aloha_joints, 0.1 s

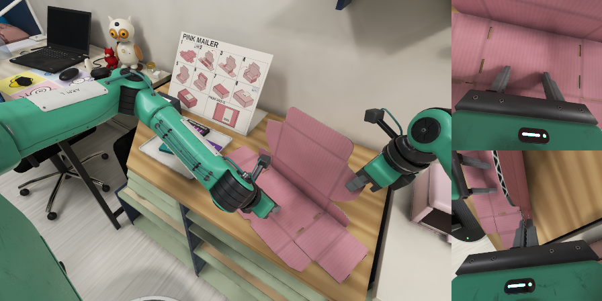R joints 86 45 -84 93 98 -78 -31, 640 -197 155, 4 31 -95, 98 -22 -3, 2. L joints 78 18 -105 110 30 -75 94, 566 -34 18, 64 -14 -75, -22 -98 0, 62. Torso joints 532. Base. Camera 201 -178 575, 55 46 -70, 65 -76 1
[1.362, 0.312, -1.834, 1.916, 0.527, -1.316, 1.635, 0.57, 1.498, 0.789, -1.463, 1.619, 1.704, -1.369, -0.534, 0.02, 0.532, 0.000, 0.000, 0.000]

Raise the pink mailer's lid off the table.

[1.352, 0.310, -1.838, 1.898, 0.536, -1.302, 1.632, 0.57, 1.483, 0.660, -1.449, 1.296, 1.855, -1.527, -0.674, 0.00, 0.531, 0.000, 0.000, 0.000]
